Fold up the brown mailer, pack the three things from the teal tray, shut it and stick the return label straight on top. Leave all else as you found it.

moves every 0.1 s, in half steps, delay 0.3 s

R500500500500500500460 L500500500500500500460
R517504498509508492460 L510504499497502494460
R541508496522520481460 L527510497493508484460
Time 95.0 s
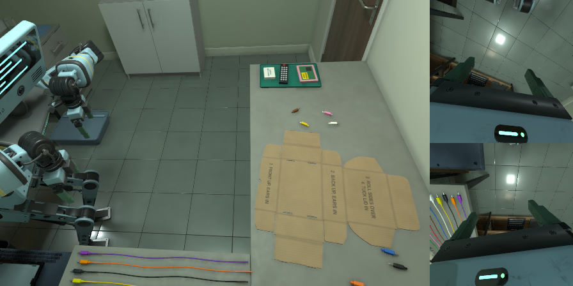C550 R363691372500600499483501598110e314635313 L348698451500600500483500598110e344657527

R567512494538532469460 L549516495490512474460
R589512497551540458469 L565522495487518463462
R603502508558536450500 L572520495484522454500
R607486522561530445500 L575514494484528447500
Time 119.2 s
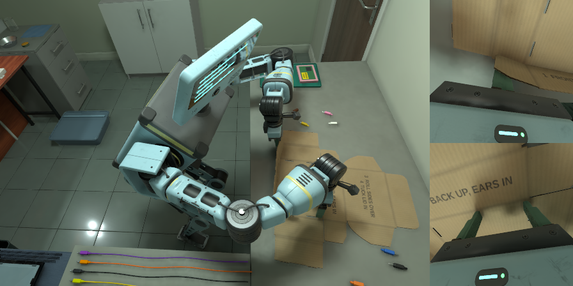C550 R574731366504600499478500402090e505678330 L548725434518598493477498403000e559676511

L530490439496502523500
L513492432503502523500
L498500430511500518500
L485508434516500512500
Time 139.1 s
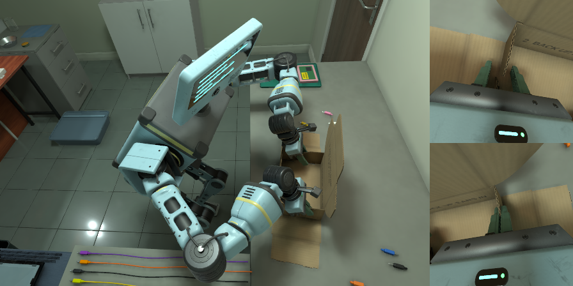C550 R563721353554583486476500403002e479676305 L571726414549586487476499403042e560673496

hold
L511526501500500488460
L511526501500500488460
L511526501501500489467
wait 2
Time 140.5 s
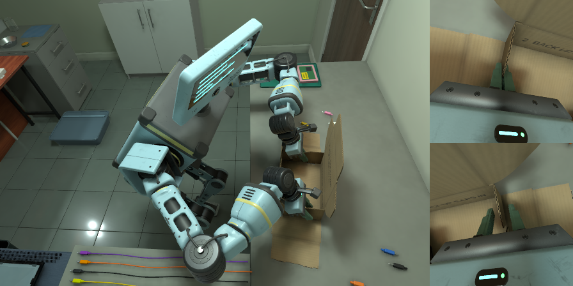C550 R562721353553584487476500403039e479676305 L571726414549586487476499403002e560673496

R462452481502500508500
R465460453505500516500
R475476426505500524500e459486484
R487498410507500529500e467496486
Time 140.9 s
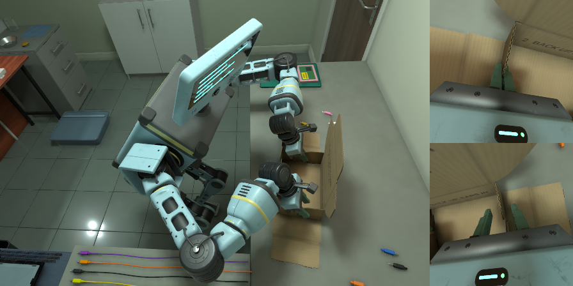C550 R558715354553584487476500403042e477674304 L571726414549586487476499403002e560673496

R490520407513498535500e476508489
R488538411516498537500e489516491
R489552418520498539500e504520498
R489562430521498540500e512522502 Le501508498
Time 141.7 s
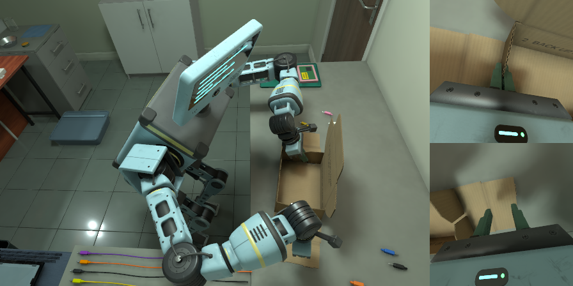C550 R548719321512599505477508403042e469675300 L571726414549586487476499403002e560673496

R502524501
R502518501
R503512499
hold
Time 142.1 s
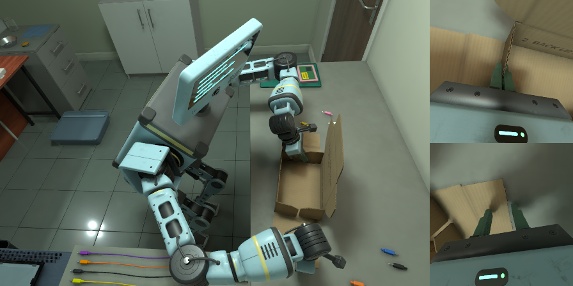C550 R548730317503599510476511403042e471679300 L571726414549586487476499403002e560673496

hold
R504510509
R508510518
R509510528
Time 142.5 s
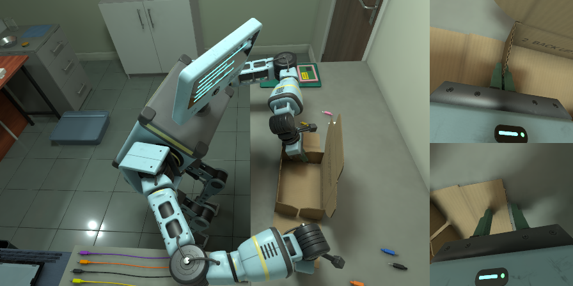C550 R548731318503600510476510403042e471680300 L571726414549586487476499403002e560673496

R510510531 L511526501
hold
R507508520
R507502520
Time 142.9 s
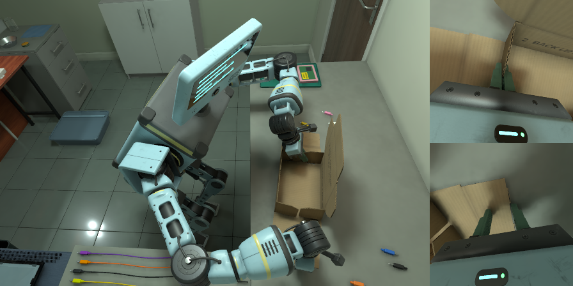C550 R548731319502600508476509403043e472680301 L571726414549586487476500403002e560673496

R506496517
R506490517
R507484520
R506480522
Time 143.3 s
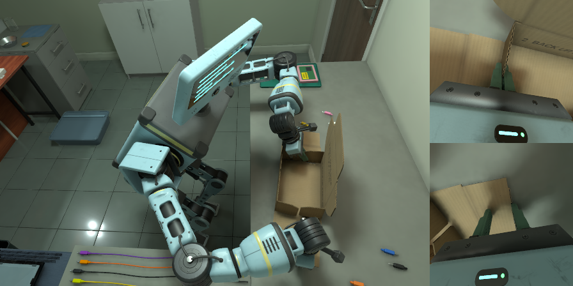C550 R548731320502600507475508403043e472680301 L571726415549586487475500403002e560673497

R508474523
R509470526
R509468528507496499500
R508466534518496496500
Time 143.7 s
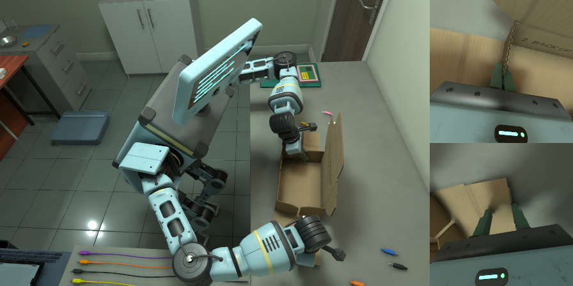C550 R549728321502600508475508403043e472679301 L571726415549586487475500403002e560673497

R511466541529498493500
R511470545534498492500e495498497
R514474549537498491500
R513482554539498492500
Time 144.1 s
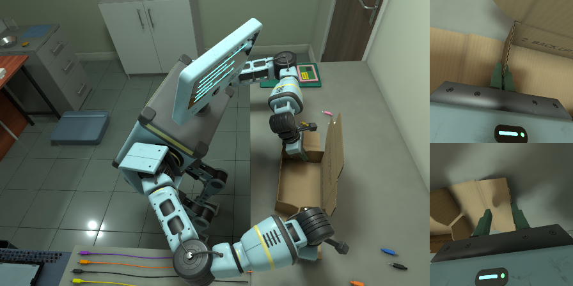C550 R549720324503599511476512404043e473676302 L571726415549586487475500403002e560673497

R513492554538498494500
R513504558535498495500
R515518559533500494500
R512532548527500497500
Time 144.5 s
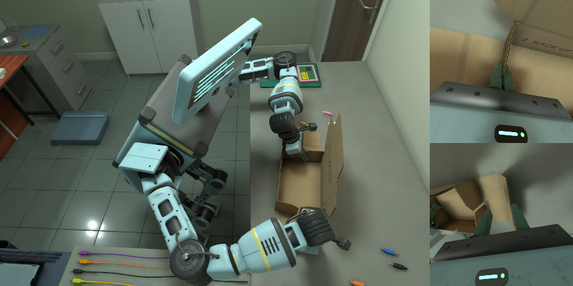C550 R552712333509594534478535409042e472676302 L571726415549586487475500403002e560673497

R509544528515500497500
R503548502496504495500
R504530481478510490500
R501520470467512486500
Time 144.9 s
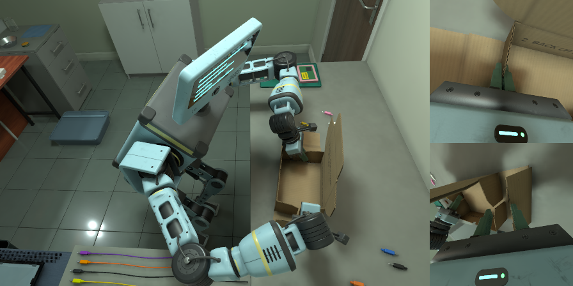C550 R554711344514583554481556419041e473681301 L571726414549586487475500403002e560673496

R501522466465512485500
R499520465465508489500
R498514467466506495478
R495514465469504498500
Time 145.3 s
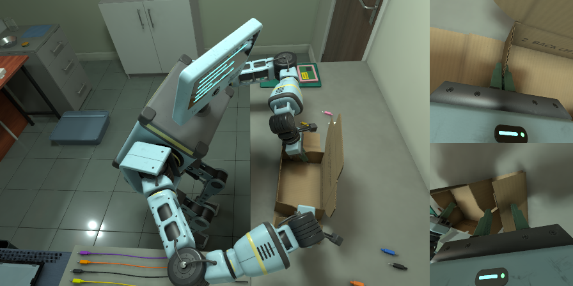C550 R554718342522588542480546414042e469682300 L571726414549586487475500403002e560673496

R494514462473502499462
R497510473482502499500
hold
hold
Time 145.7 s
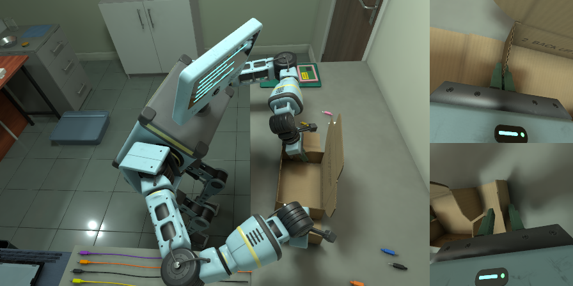C550 R553721334529594518477524406023e466680298 L571726414549586487475500403002e560673496

hold
hold
R504492500497498501500e503490502
R507482504e509480505
R508468507495498502500e512478507
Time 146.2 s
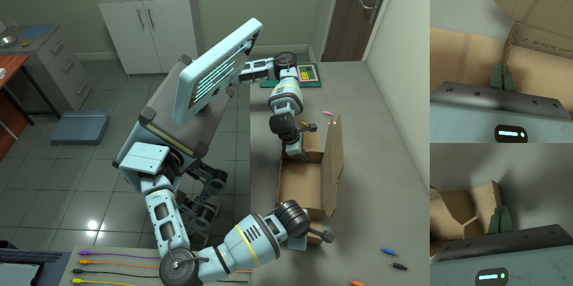C550 R552722331529595510476517404002e465679298 L571726414549586487475500403002e560673496

R507460513493498501500
R509452526493498501500
R510446535493498501500
R514448549495498502500
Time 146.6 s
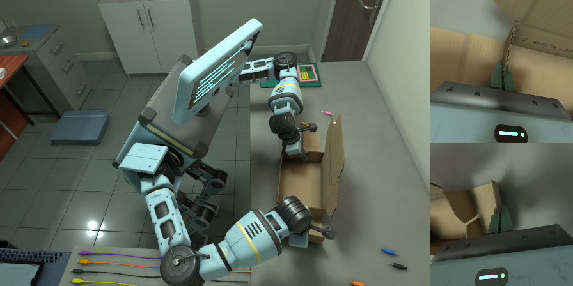C550 R553718331528596507476514404002e467676299 L571726414549586486476498403002e560673496

R514458552493498501500
R514468556493498501500
R514478556495498502500
R513488554496496500500
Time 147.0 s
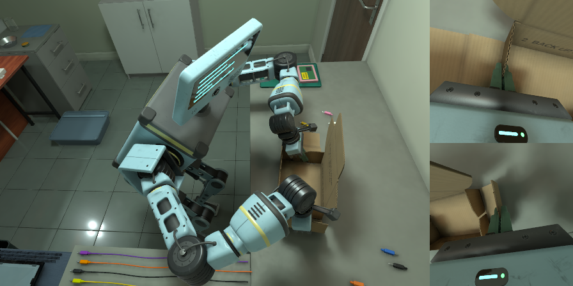C550 R554708337526596500476507403002e473670303 L571726414549586487475500403002e560673496

R513496546497496501540
R512502536502496497540
R510506526509498492538
R515504527523500488500e488510489 L509526500499498490500
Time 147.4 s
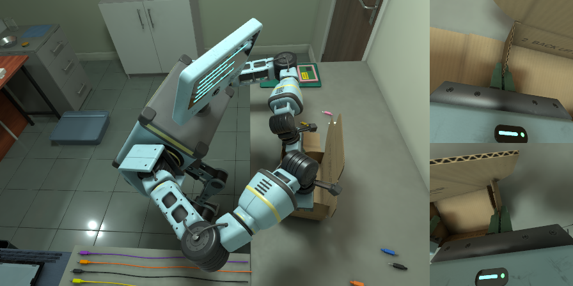C550 R557701348525597494476500403002e482665309 L571726414549586487475500403002e560673496

R519502536531500485500
R524500548532500484500
R526500556529500484500
R522510554514500492500
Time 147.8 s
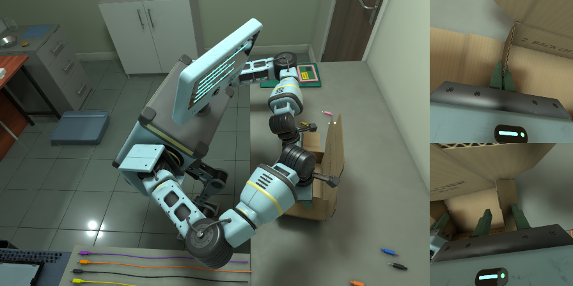C550 R559701355530595500477508403046e483665310 L571726414549586487476500403002e560673496

R517526547498500499494
R514542533486500504500
R508552518481500505483
R503554502479500504500
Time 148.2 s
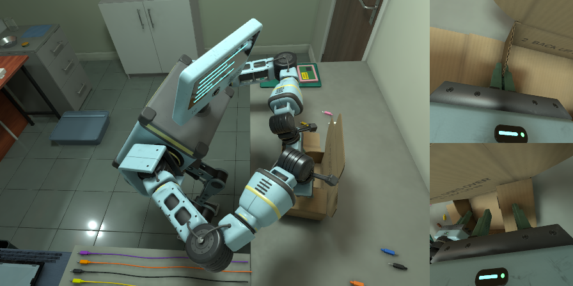C550 R563702366539590517478528406046e484669310 L571726414549586487476499403002e560673496

R503552490482500504486
R504552481484500505500
R503552479482500504486e509504508
R503552474480500503500
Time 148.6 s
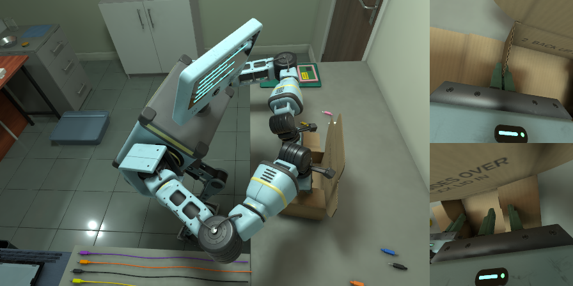C550 R565711371537593506478515404028e490670315 L571726414549586488476500403002e560673496

R503548474481500501500
R503542479484502500500
R504534481487500499500
R503524479488500500500
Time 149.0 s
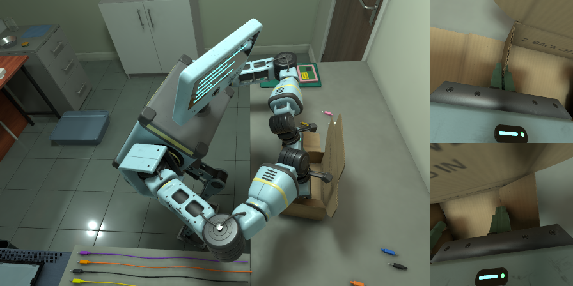C550 R565721367534594493478501403000e492671316 L571726414549586488476499403002e560673496

R500516475490500501500
R499510469492500502500
R497506464494502503500
R498502462
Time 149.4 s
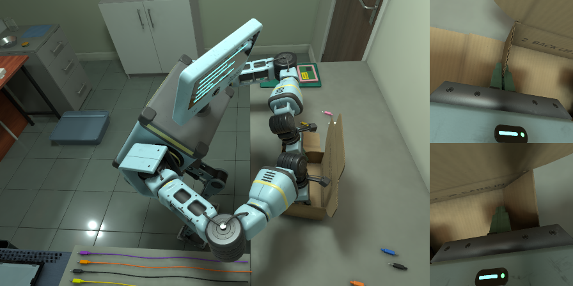C550 R565728363535592483478491403000e493673316 L571726414549586488476499403002e560673496

R499500465
R500500463497502498500
R502498460497500494500
R506494460495500481500
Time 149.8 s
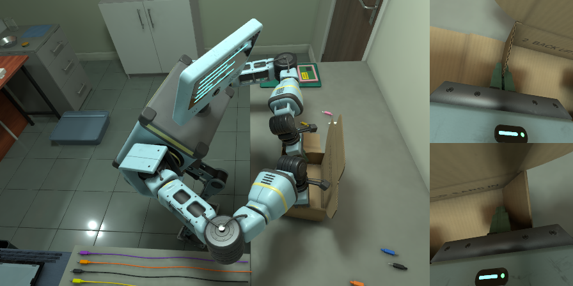C550 R563729359533592480478487403000e492673315 L571726413549586487477499403002e560673495

R510492462493498471500
R508500470496498475500e468500475
R507512476497498485500e479506484
R506520478
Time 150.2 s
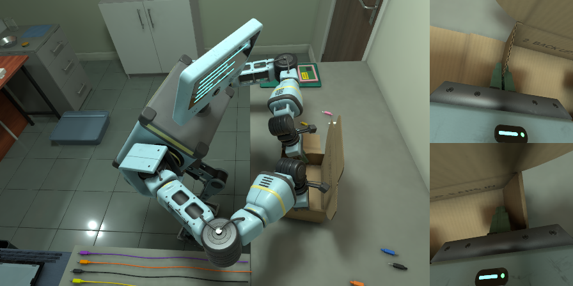C550 R563728356537590478478486404000e489673313 L571726412550586487477499403002e560673493

R505526480
R505534480
R504538481
R502538480
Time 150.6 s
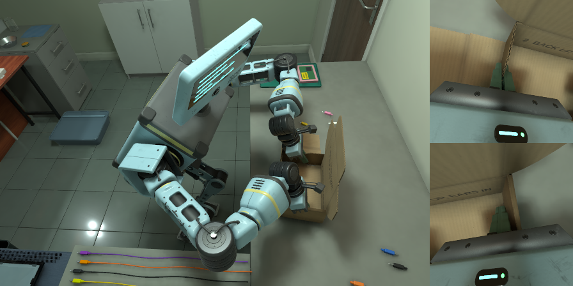C550 R564727355546586477478486403000e487673311 L571726412549586488477499403002e560673493

R504538481
hold
hold
hold
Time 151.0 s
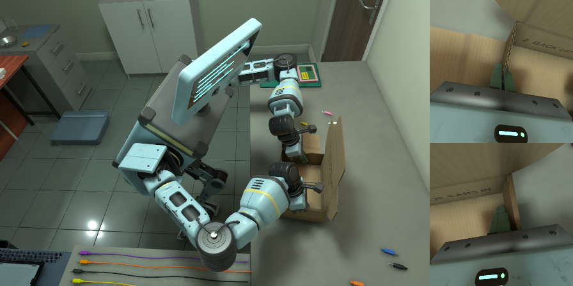C550 R564727355546586476478485404000e487673311 L571726412549586488477499403002e560673493

hold
hold
R504536481503500495500
R504534481
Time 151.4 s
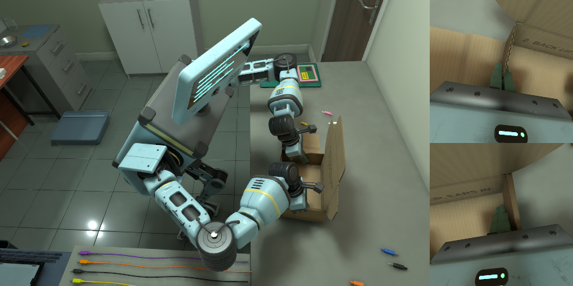C550 R564728354546586476478484404000e487673311 L571726412549586488477499403002e560673493

R503526483503500495500
R503516483
R504508484501500494500
R505502482498500495500
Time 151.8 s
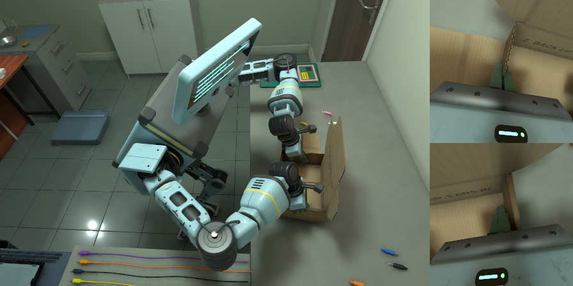C550 R564728354545586475478484404000e487673311 L570726412549586488477499403002e560673493

R505506482
R505514482
R503522483
R503530483
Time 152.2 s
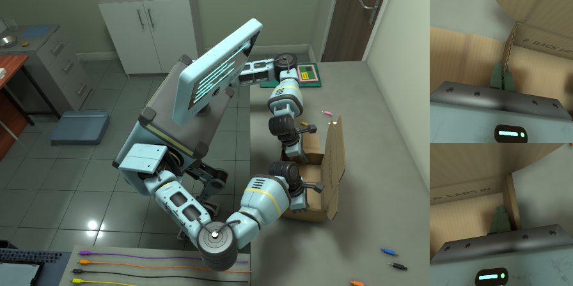C550 R564727354545586475478483404000e488673312 L570726412549586488477499403002e560673494

R503536483
R503542483
R503544483
hold
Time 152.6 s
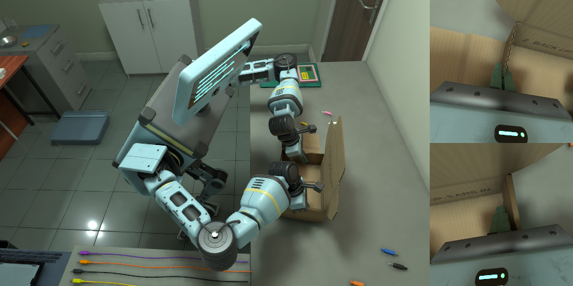C550 R564727354546585475478483404000e488673312 L570726412549586488477499403002e560673494

hold
hold
hold
hold
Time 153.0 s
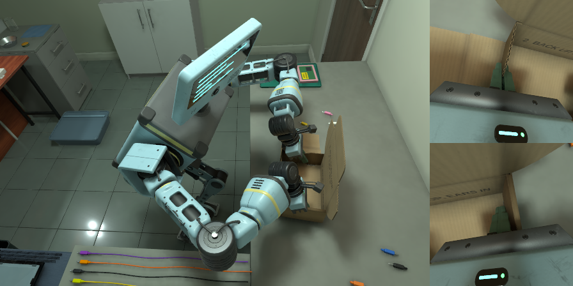C550 R564728354546585475478483404000e488674312 L570726412549586488477499403002e560673494

hold
R504530481
R503518479e483504486
R502508476500502496500e485500489
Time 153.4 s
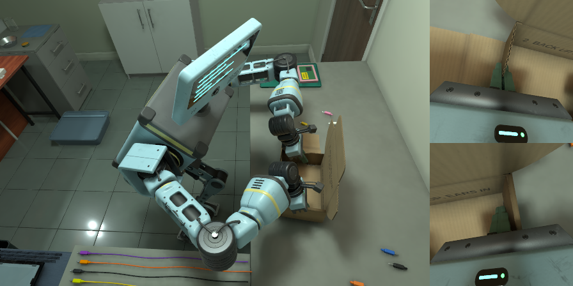C550 R564728354546585474478483404000e488674312 L570726412549586488477499403002e560673494

R501500473498500496500e485500489
R503504474498500495500e483506486
R505514475e485508487
R505522475
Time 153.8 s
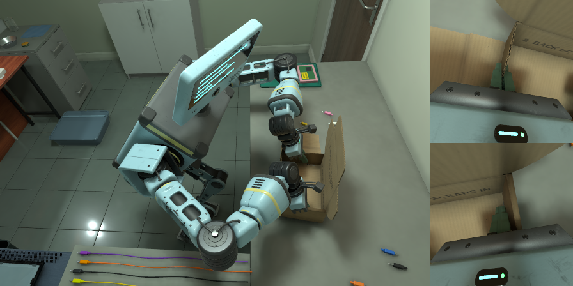C550 R564728354545586474478483404000e488673312 L570726412549586488477499403002e560673494

R505530475
R505538475
R505544475
hold
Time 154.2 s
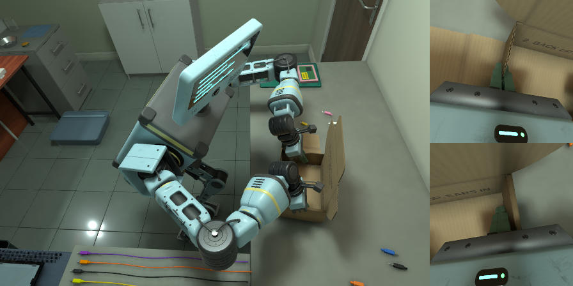C550 R563727354545585474478482404000e487672312 L570726412549586488477499403002e560673493

R502544476
hold
hold
R504544477
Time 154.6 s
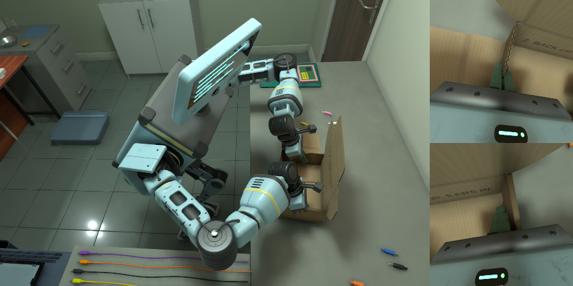C550 R564728354546585474478482404000e487673312 L570726412549586488477499403002e560673493

hold
hold
R503534474
R503524474499502497500
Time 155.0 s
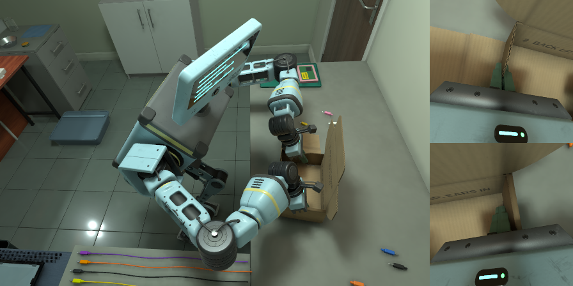C550 R564728354546585474478482404000e488673312 L570726412549586488477499403002e560673493

R502514471
R502504471499500497500
hold
R504508472498502496500
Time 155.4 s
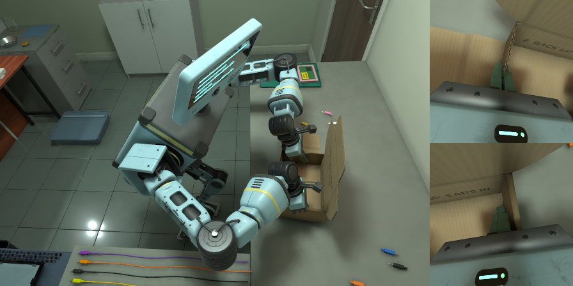C550 R564728354545585473478481404000e488673312 L570726412549586488477499403002e560673493

R504514472
R504520472
R504528472
R504534472
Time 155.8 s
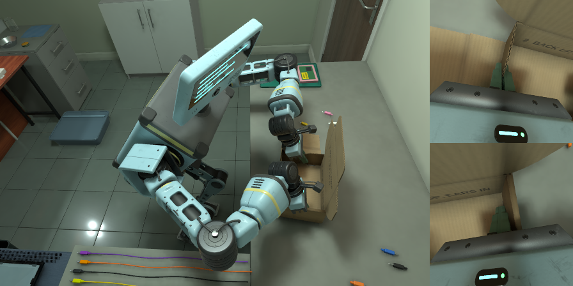C550 R563728354545585473478481404000e488673312 L570726412549586488477499403002e560673493

R504542472
R504546472
R504548472
hold
hold
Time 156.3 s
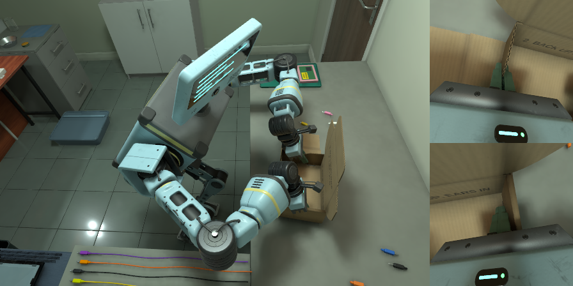C550 R563728354545585473478481404000e488673312 L570726412549586488477499403002e560673493

hold
R506546481502502497500
R508544491505502496500
R509542496505502496500
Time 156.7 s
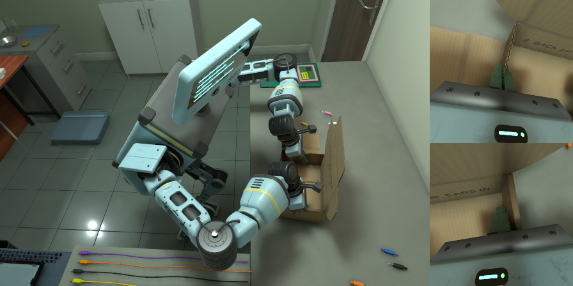C550 R563728354545585473479481404000e488673312 L570726412549586488477499403002e560673493

R510542499505502496500
R509542500505502496500e499514497
R509542500
R509542500503504495500
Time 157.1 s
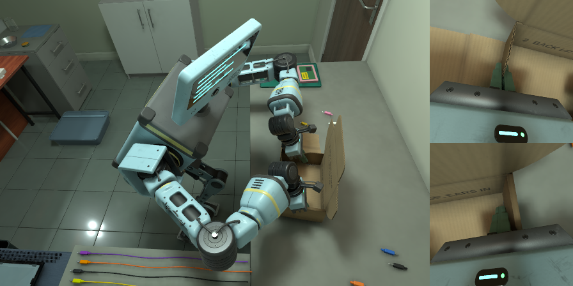C550 R564728355546585475479483404000e488674312 L570726413549586488477499403002e560673494

R509540500
R507540499501502494500
R508540498
hold
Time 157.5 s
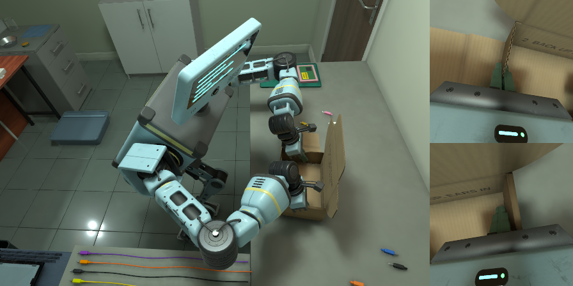C550 R564728356545586477479485403000e488673312 L571726414549586488477499403002e560673495

R508540498
hold
R507542495
R507544492
R506548490
R507550488
hold
R507552488
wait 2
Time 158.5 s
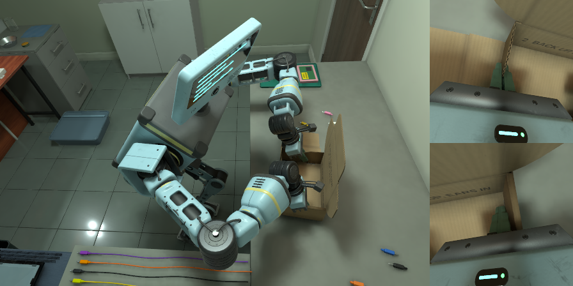C550 R564728356545586477479485403000e488673312 L571726414549586488477499403002e560673495

R507540492
R507530495
R508514502504502493500
R507496508507504495500
R503472520514504499500
R499446527520502505500
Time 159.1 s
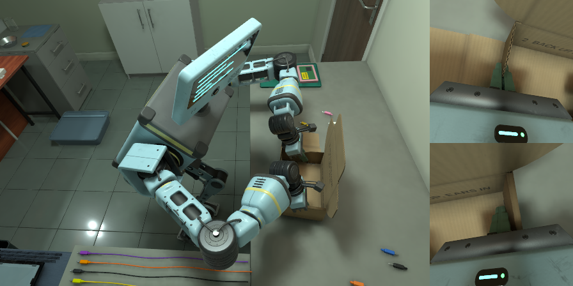C550 R564728356544587477479485403000e488673312 L571726414549586488477499403002e560673495

R486422520520502514500e490462501 Le502514501
R475416507515502518540e489454503
R470430492510500519500
R466454479508500518500
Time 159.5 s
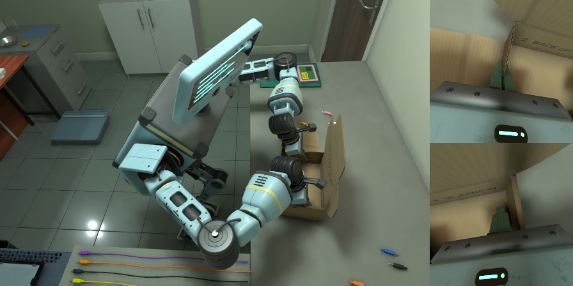C550 R564722360542590485478494403000e488672312 L571726414549586487476499403002e560673495

R470480472504500514500
R477496471502500508500
R489502482502500505500
hold
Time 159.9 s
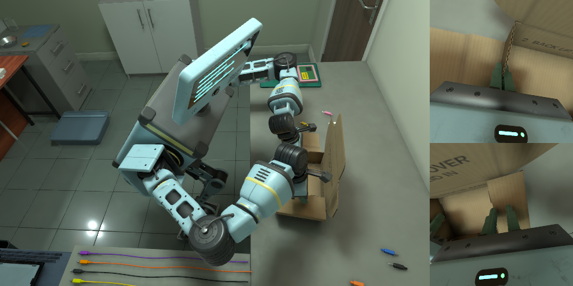C550 R557707359529595493477500403028e484664311 L571726414549586487476499403002e560673495

hold
R509502508506500497506
R516502516516500493500
R516504521521500491500
